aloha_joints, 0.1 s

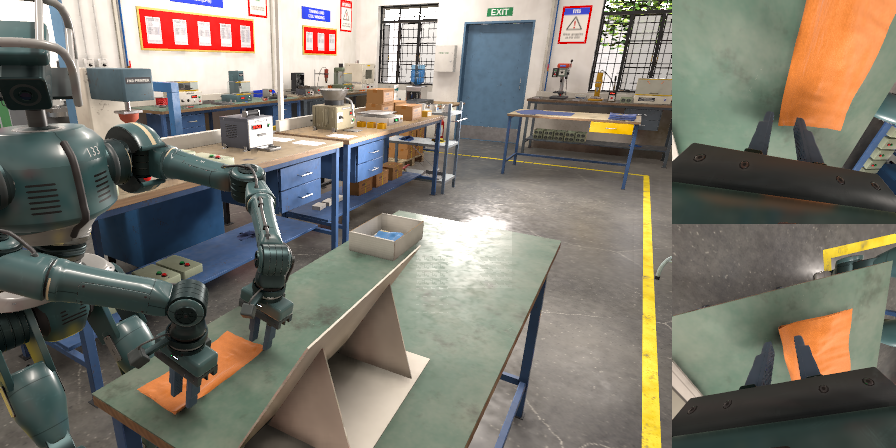R joints 83 9 -106 54 -78 81 -48, 530 -72 38, -20 0 -98, -98 -2 20, 29. L joints 81 20 -102 61 99 -82 -50, 528 141 38, -21 -1 -98, -98 -1 21, 29. Torso joints 401. Base. Camera 1140 -503 621, -51 79 -33, 84 55 1
[1.422, 0.354, -1.777, 1.067, 1.721, -1.435, -0.865, 0.27, 1.445, 0.164, -1.842, 0.946, -1.355, 1.407, -0.836, 0.27, 0.401, 0.000, 0.000, 0.000]

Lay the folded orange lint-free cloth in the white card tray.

[1.444, 0.363, -1.759, 1.082, 1.716, -1.457, -0.960, 0.28, 1.476, 0.186, -1.833, 0.997, -1.369, 1.407, -0.903, 0.28, 0.401, 0.000, 0.000, 0.000]
